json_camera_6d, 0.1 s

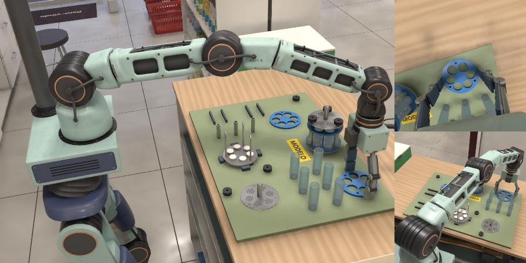R 423 125 1194, 7 82 56, 16 55 -82, 98. Base. Camera 832, -7 -82 -56
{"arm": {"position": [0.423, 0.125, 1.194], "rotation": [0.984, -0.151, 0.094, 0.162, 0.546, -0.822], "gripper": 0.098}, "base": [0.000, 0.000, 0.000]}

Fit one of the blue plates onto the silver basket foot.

{"arm": {"position": [0.422, 0.124, 1.193], "rotation": [0.984, -0.151, 0.094, 0.163, 0.546, -0.822], "gripper": 0.089}, "base": [0.000, 0.000, 0.000]}
